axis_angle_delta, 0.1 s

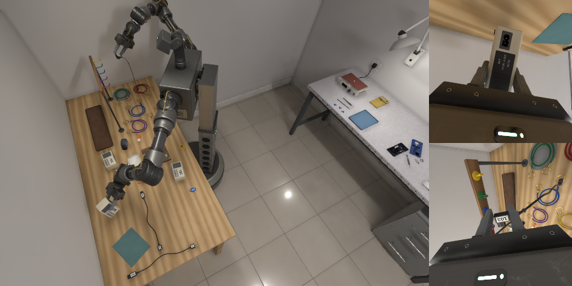R 531 -185 471, 58 33 -74, -55 -50 -66, 33. L 339 724 136, 35 72 -60, -82 54 17, 48. Base. Camera -282 1073 1450, 6 -55 -83, -99 -15 3

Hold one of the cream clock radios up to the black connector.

right position: 0.0 -0.1 -0.1; rotation: 0.49 0.87 -0.11 0.1; gripper: 0.0
left position: -0.7 0.2 -1.8; rotation: 0.15 -0.75 0.65 10.7; gripper: 3.8
base: 0.0 0.0 0.0
